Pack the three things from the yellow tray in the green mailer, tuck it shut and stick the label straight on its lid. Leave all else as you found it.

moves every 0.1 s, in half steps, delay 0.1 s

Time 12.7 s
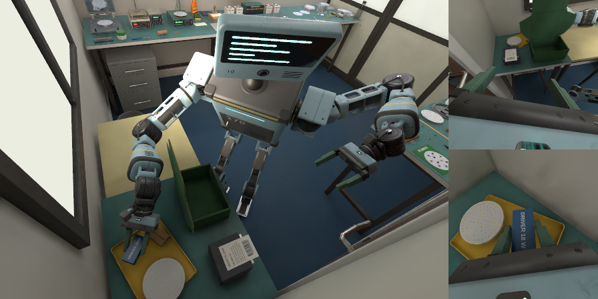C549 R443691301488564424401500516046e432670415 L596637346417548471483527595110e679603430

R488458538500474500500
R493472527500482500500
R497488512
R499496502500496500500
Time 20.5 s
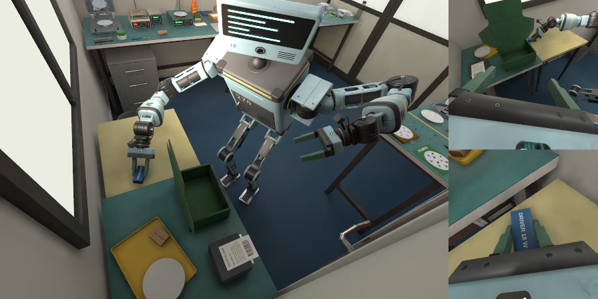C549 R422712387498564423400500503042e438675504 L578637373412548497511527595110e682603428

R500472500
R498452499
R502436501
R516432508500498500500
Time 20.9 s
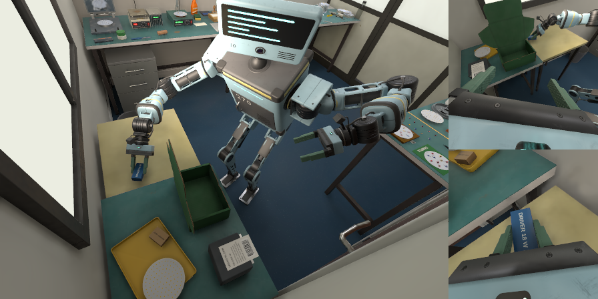C549 R422705387498564423400500503042e437673504 L578637373412548497511527595110e682603428

R535438515500494500500
R559448528500490500500
R579454537501486498500e488484538
R588458543501486498500
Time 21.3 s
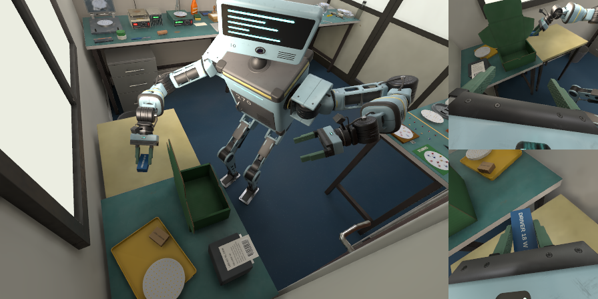C549 R434691392503564424400500496042e433668510 L578637373412548497511527595110e682603428

R590458542500484500500
R593460539498484499500
R594460535499482498500
R596456527501480498500
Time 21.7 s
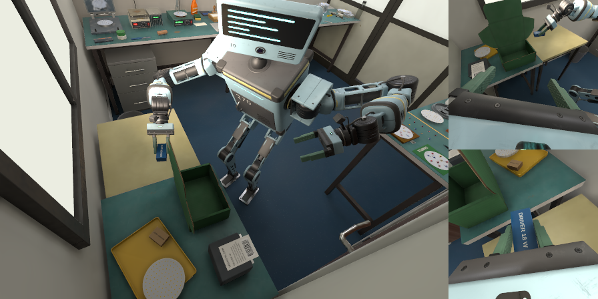C549 R451683400510564424401500486042e432667515 L578637373412548497511527595110e682603428

R595452514500478500500
R584452493500478500500e497484456
R569456474500478500500e498480444
R546466473500484500500e503486447
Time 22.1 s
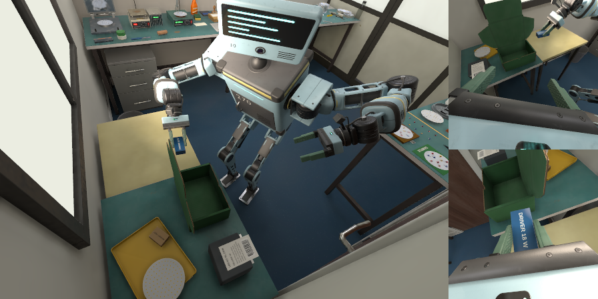C549 R470673401522564426404500471042e432665511 L578637373412548497511527595110e682603428

R528478480500490500500
R513488491501494498500
hold
hold
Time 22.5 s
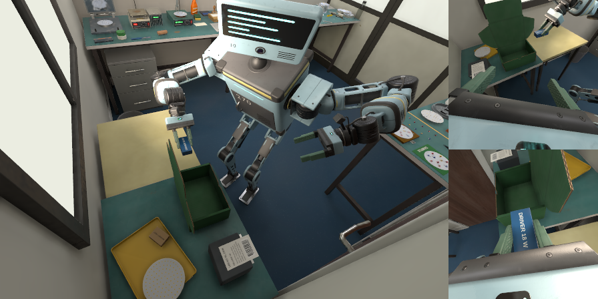C549 R475670398528564429407500464042e432663503 L578637373412548497511527595110e682603428

hold
R505502489
R513506474
R523510450501500502500
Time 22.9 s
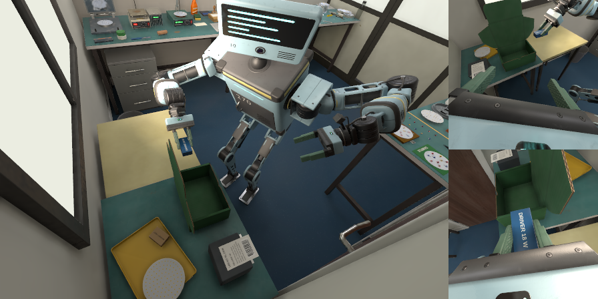C549 R476670396528564428407500464042e433663502 L578636373412548497511528595110e682603428

R531512429
R539514415502500501500
R540516409502500501500
R541516405503500503500
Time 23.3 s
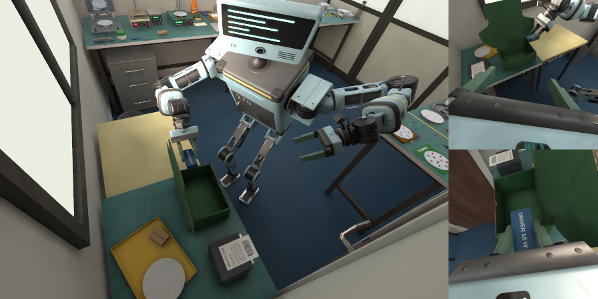C549 R483673380528566430407500464042e438664488 L578637373412548497511527595110e682603428

R541516405
R543516406501500502500
R541518407
R536528416501500502500
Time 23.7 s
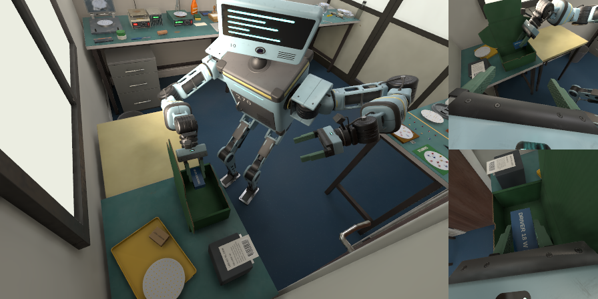C549 R492677360527567431407500463042e449663469 L578637373412548496511527595110e682603428

R529540429
R519552449
R511562464
R507564475
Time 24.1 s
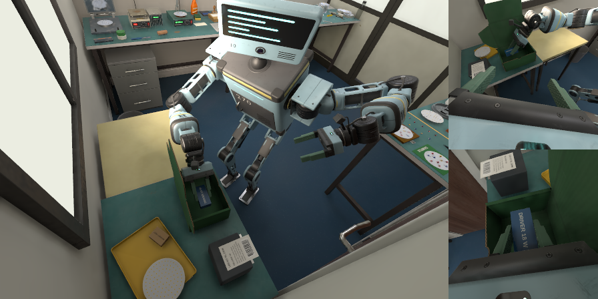C549 R498686346527568432407500463042e461662457 L578637373412548497511527595110e682603428

R505560483
R503548490
R500536494
R501528496
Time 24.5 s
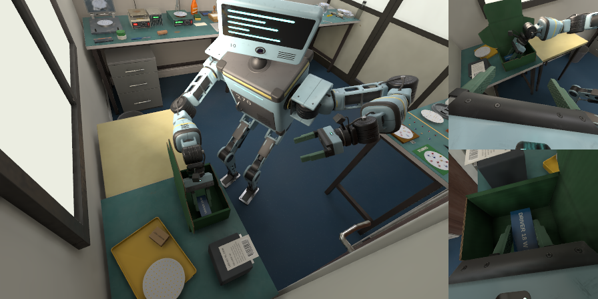C549 R499698343526568432407500464042e466667455 L578637373412548497511527595110e682603428

R501522498500500500512
R500512500
hold
hold
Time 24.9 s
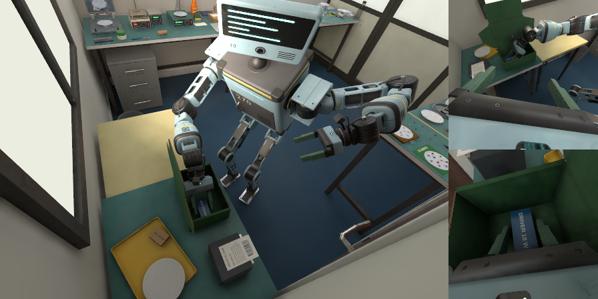C549 R499702342527568432407500464054e468668455 L578637373412548497511527595110e682603428

hold
hold
R499488502
R499472504
R498452508
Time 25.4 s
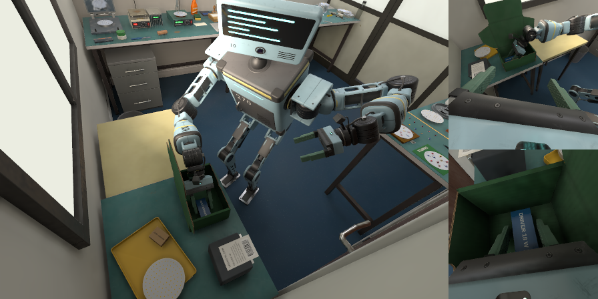C549 R499700342526568432407500464054e468668455 L578637373412548497511527595110e682603428

R496434514
R493418527
R491414543502498501500
R491432568505496503500
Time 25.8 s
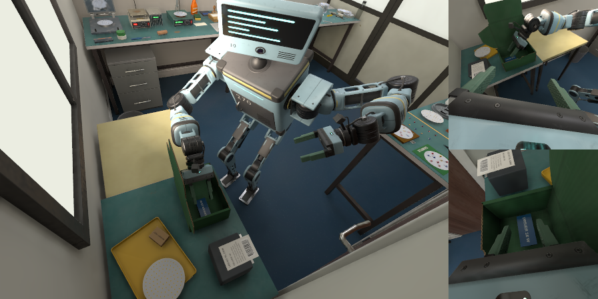C549 R498685347526568432407500464054e462663456 L578637373412548497511527595110e682603428

R491454589509494504500
R492472601511494505500
R493480608511492507500e445486554
R492484610513492507500
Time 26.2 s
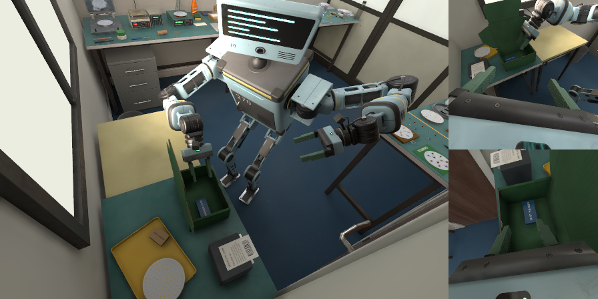C549 R496675369526574438409498459054e448659468 L578637373412548497511527595110e682603428

R484488608513490507500
R461494595513490505500
R437502583515490506500
R419508572515488506500
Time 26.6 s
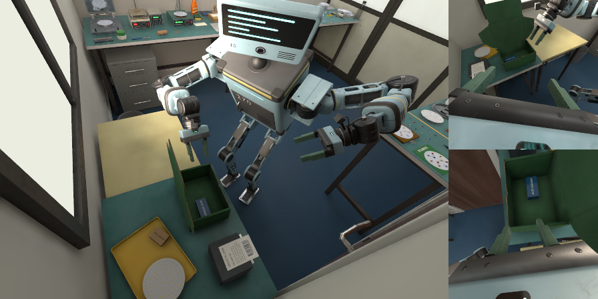C549 R490673388526579445411497454054e440657478 L578637373412548497511527595110e682603428

R408512561515488506500
R404516550515490506500
R402518536515490506500
R403528506514490508500
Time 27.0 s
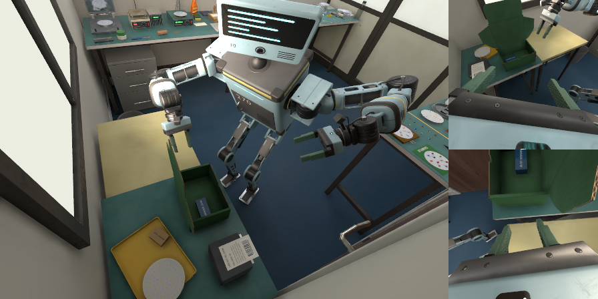C549 R470676400526586455416497447054e433655492 L578637373412548497511528595110e682603428

R408536474513490507500
R413540455513492507500
R414540451513492507500
R421538453513492507500
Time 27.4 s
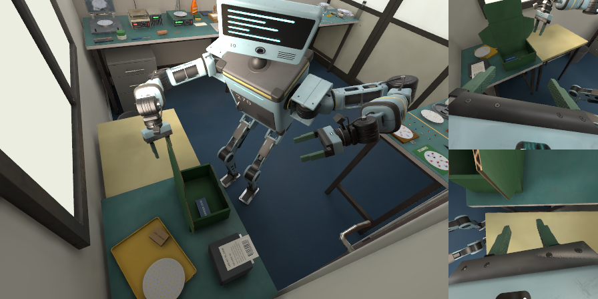C549 R450683395524591466420499440054e433653490 L578637373412548497511527595110e682603428

R429534457511494507500
R447524466507496506500
R468514479503498505500
R486506490501498504500
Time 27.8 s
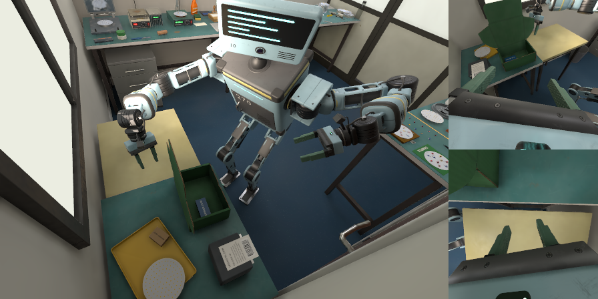C549 R437690387523594473423501437054e439650476 L578637373412548497511527595110e682603428

hold
hold
hold
B504500504
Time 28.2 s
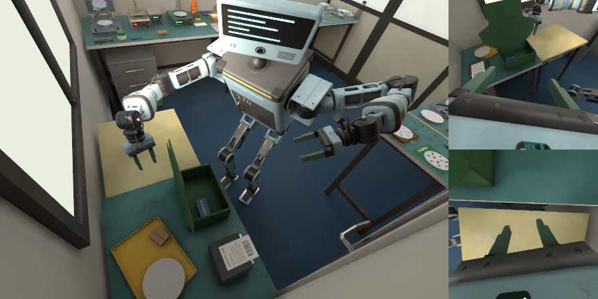C549 R436690386522594474423500436054e440649475 L578637373412548497511527595110e682603428

B515502517
R499502498 B530505535
B544507551
B552508560
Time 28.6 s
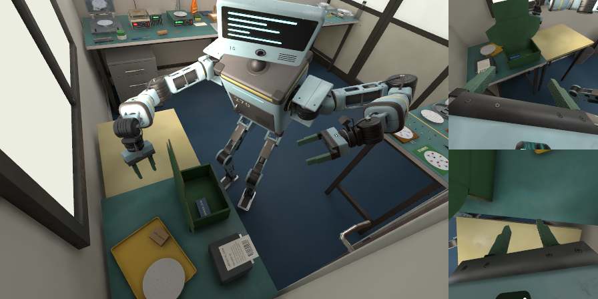C549 R439690370523594475428499431054e437650464 L582636367413548490504528596110e682603428

B555509563
B551509559
B543507550
B529504535
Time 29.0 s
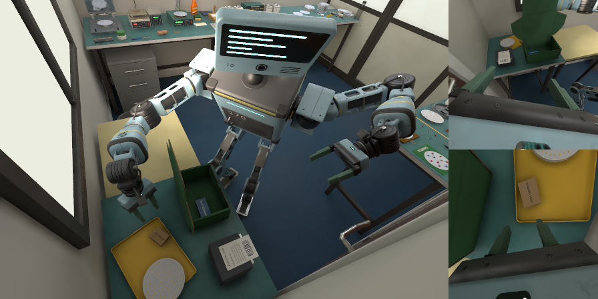C549 R452691328528594480441500419054e434649420 L593637350416548475487527595110e680603430

B513502516
hold
hold
hold
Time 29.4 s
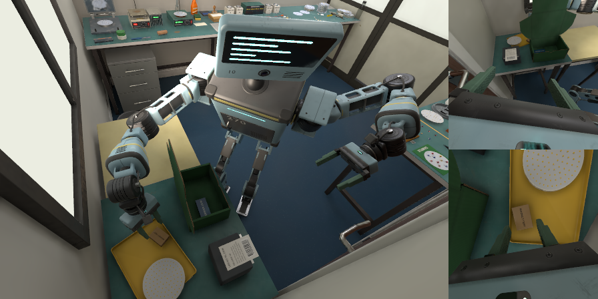C549 R457690319528594481445500417054e434649404 L597636347417548471483528595110e680603430

hold
hold
hold
R504510499
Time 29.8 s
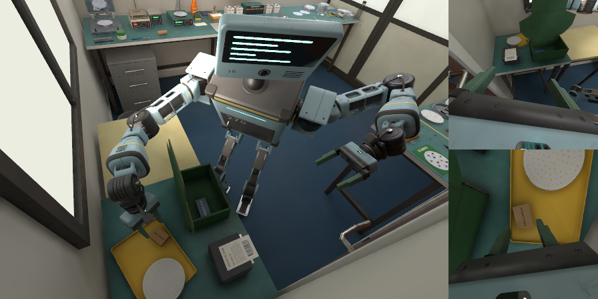C549 R457690319528594481445500417054e434650405 L597637347417548471483527595110e680603430

R508524494
R511540490
R513546491
R508540494
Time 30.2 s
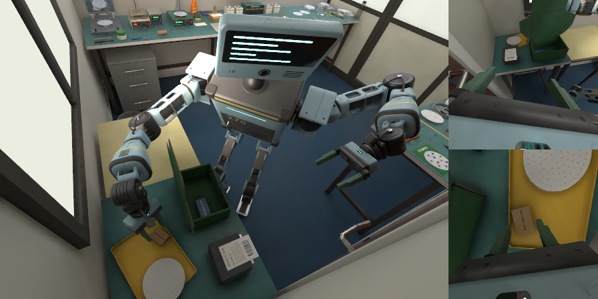C549 R458696317528594481445500417054e436651404 L597637347417548471483527595110e680603430

R503528497
R498516499
R497508497
R497504495
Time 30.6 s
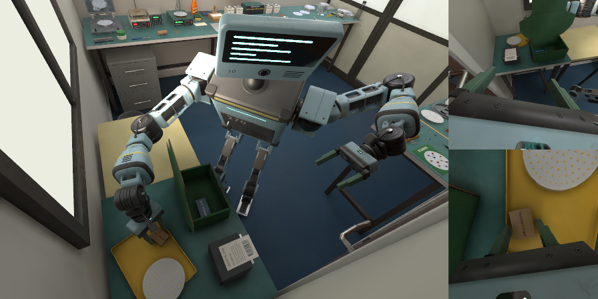C549 R459702317528594481445500417054e438654404 L597637347417548471483527595110e680603430

R498502493
R497504495
R499506498
hold
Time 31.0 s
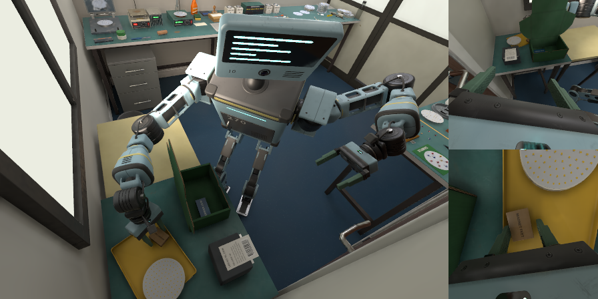C549 R458703316528594481445500417054e439654403 L597637347417548471483527595110e680603430

hold
R500500500500500500497
hold
R500500500500500500497
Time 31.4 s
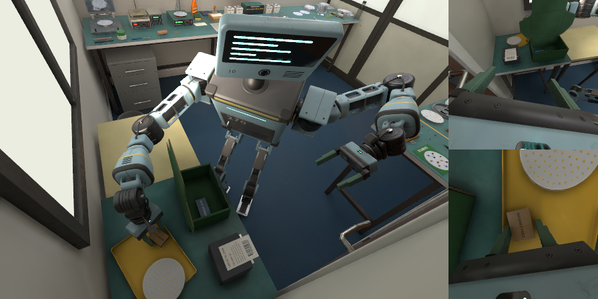C549 R458703316528594481445500417051e439654403 L597637347417548471483527595110e680603430

hold
R500500500500500500497
hold
R500500500500500500497
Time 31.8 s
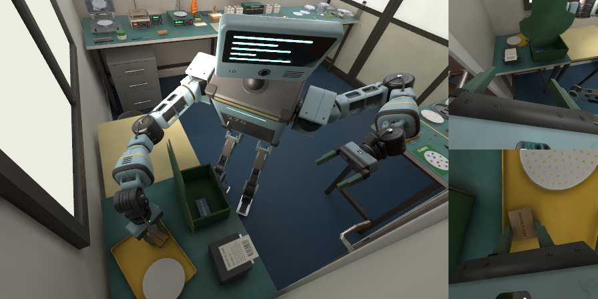C549 R458703316528594481445500417043e439654403 L597637347417548471483527595110e680603430

hold
R500500500500500500497
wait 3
R500498500
R500488500
R500472500
R497452505
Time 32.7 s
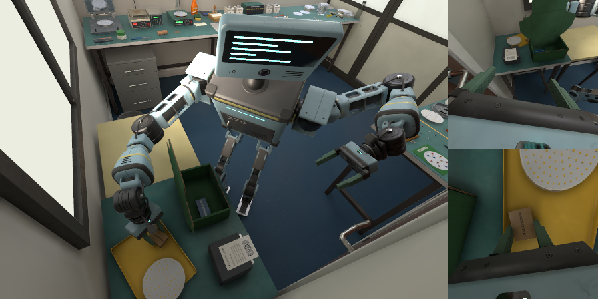C549 R458701316528594481445500417042e439654403 L597637347417548471483527595110e680603430

R495440513
R488436530
R483442541
R482456539
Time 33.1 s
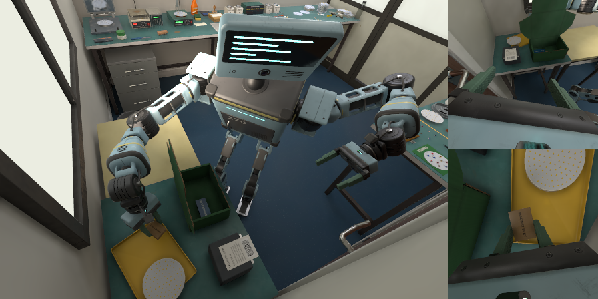C549 R457689320528594481445500417042e434650405 L597637347417548471483527595110e680603430

R489472526
R497488512
hold
hold
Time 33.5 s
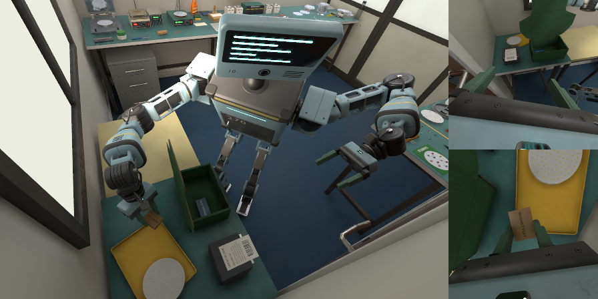C549 R455684325528594481445500417042e429648410 L597637347417548471483527595110e680603430

hold
B499500499
B491499490
R499500502 B478498474
B464498456
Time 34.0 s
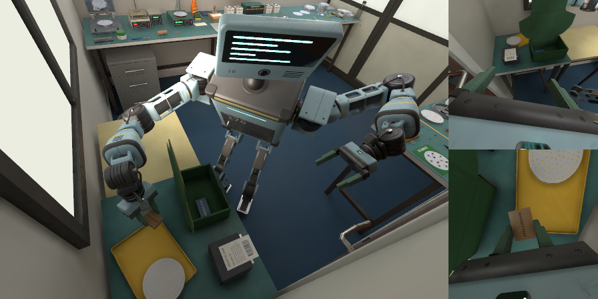C549 R454684326528594481444500417042e429648412 L596637347417548472484527595110e680603430

B453497444
B447497437
B446497436
B452498442
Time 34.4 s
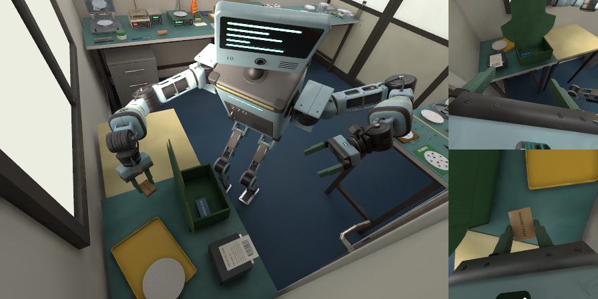C549 R441684361525594477432500427042e430648449 L585636360414548485499527596110e681603428

B462498455
B476499471
B491500488
hold
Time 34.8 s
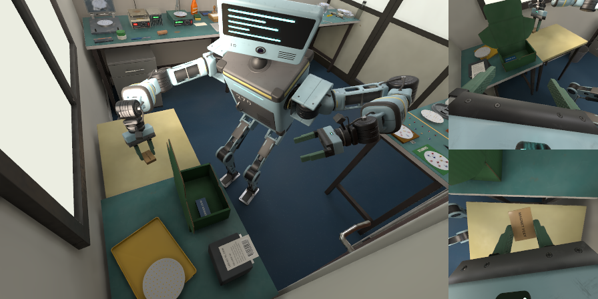C549 R435683395521594473422499437042e436648483 L578636373412548497512528595110e681603426

hold
hold
hold
hold
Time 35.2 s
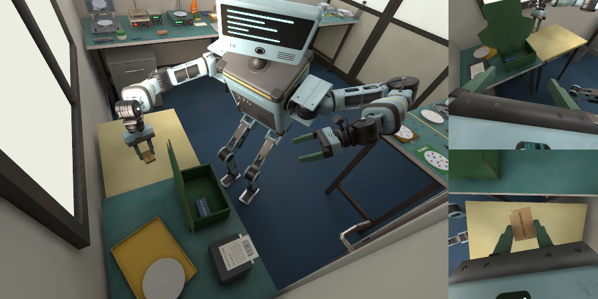C549 R435684394521594473422500437042e436648483 L577637372412548498513527595110e681603426

hold
R502500501
R509496506500502500500
R521494514500504500500
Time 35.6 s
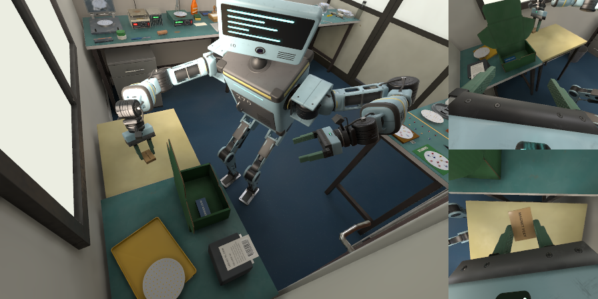C549 R435684394521594473422500437042e436648483 L577637372412548498513527595110e681603426

R539488525500508500500
R557482535500514500500
R571476543501518498500
R581476546501520498500
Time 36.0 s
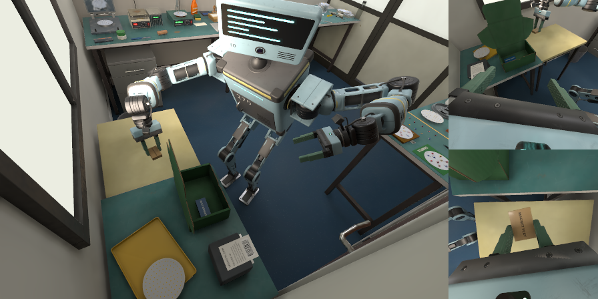C549 R443681399519594472418499442042e434649489 L577637372412548498513527595110e681603426

R587472531500522500500
R587470508500522500500
R582472486500518500500
R571476475501514498500
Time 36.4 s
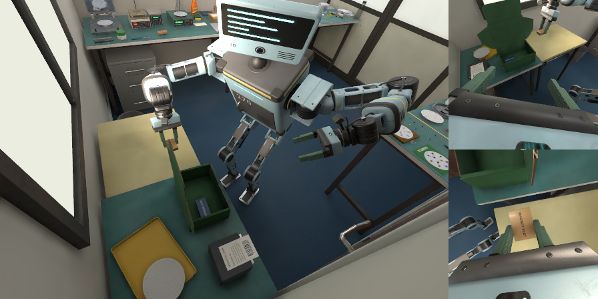C549 R461675406514594469410499456042e433649492 L577636372412548498513528595110e681603426

R552482476501510498500
R531488485500506500500
R514494493
hold
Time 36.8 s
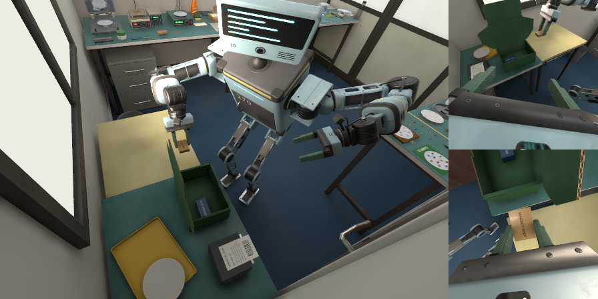C549 R473671401512594468407500464042e436647484 L577637372412548498513527595110e681603426

hold
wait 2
R504504491
R510506478502500501500
R522512456504500501500
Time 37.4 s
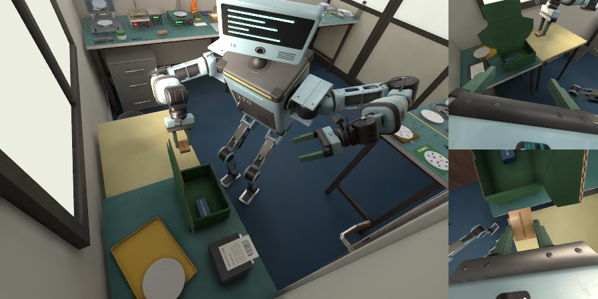C549 R473671400512594468407500464042e436647483 L577637372412548498513528595110e681603426

R529516437503500503500
R536520425505500503500
R540520417505500503500
R543522414505500503500
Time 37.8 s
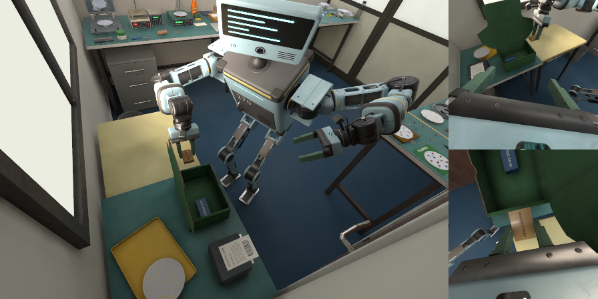C549 R479675388511595472407500464042e444646471 L577637372412548498513528595110e681603426

R541524415505500503500
R534530424505500503500
R529542437503500503500
R517556459
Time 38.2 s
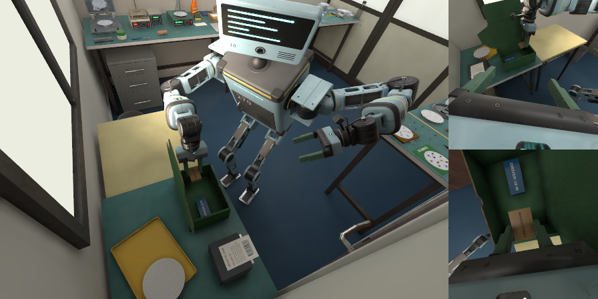C549 R489682369509597477407500463042e462644452 L577637372412548498513527595110e681603426

R506564479
R501564490
R500556494
R501542496500500500500
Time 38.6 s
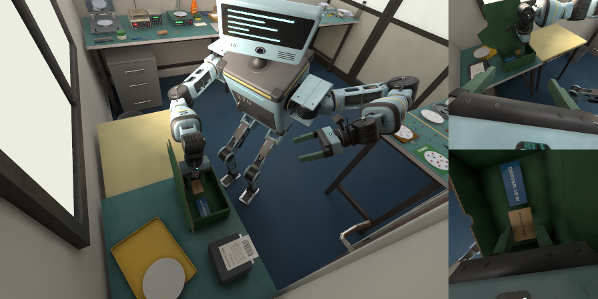C549 R490693364509597477407500464042e466649450 L577637372412548498513527595110e681603426

R501532498
R501526498
R500522500500500500512
R500512500
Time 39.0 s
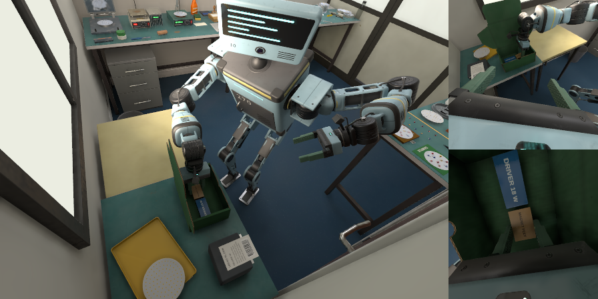C549 R490701363509597477407500464042e467652450 L577637372412548498513527595110e681603426

hold
hold
hold
hold
R499486502
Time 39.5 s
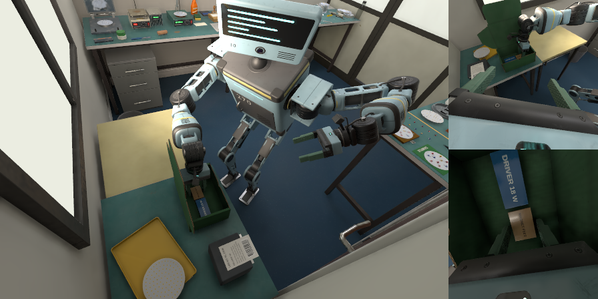C549 R490703363509597478407500464054e467653450 L577637372412548498513527595110e681603426

R499470504
R499450504
R498432506500500500503
R501412513498498501500
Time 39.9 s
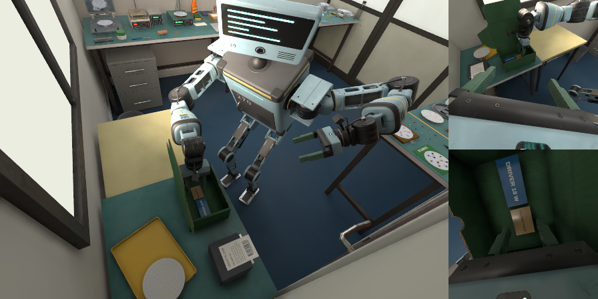C549 R490695364509597477407500464054e466650451 L577637372412548498513527595110e681603426

R503402521497494505500
R500404539491488510500
R500410556486480515500
R499418568483478516500
